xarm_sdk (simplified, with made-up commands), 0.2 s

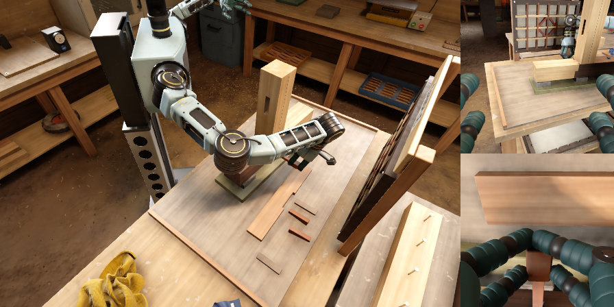R 486 -341 85, -19 21 -96, -70 -71 -2, 0, tips 19 -9 128, 19 3 125, -19 17 131, -19 -15 130. L 378 386 350, 40 -91 -13, -91 -41 3, 95, tips 19 56 131, 19 -55 131, -19 -55 131, -19 55 131. Base. Camera 170 -902 807, 8 66 -75, 99 -13 0
right.set_servo_cartesian([485.9, -341.2, 85.4, -178.7, 16.4, -44.4])
right.set_gripper_position(0)
right.move_thumb(19.0, -8.8, 127.7)
right.move_index(18.6, 3.0, 125.4)
right.move_middle(-18.6, 17.5, 130.5)
right.move_ring(-18.6, -15.1, 130.0)
left.set_servo_cartesian([378.5, 386.2, 349.6, 167.7, -82.2, -53.6])
left.set_gripper_position(723)
left.move_thumb(18.6, 55.8, 130.7)
left.move_index(18.6, -55.4, 131.1)
left.move_middle(-18.6, -55.4, 131.1)
left.move_ring(-18.6, 55.4, 131.1)
base.move(0.0, 0.0, 0.0)

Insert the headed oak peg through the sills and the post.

right.set_servo_cartesian([480.5, -341.9, 89.5, -178.8, 14.1, -46.7])
right.move_thumb(18.8, -4.1, 125.8)
right.move_index(18.6, -1.9, 123.3)
right.move_middle(-18.6, -2.1, 122.4)
right.move_ring(-18.6, 2.5, 122.0)
left.set_servo_cartesian([378.4, 386.1, 349.6, 167.7, -82.2, -53.6])
left.set_gripper_position(727)
left.move_thumb(18.6, 56.0, 130.6)
left.move_index(18.6, -55.8, 131.0)
left.move_middle(-18.6, -56.0, 131.0)
left.move_ring(-18.6, 55.7, 131.0)
base.move(0.0, -0.1, 0.0)
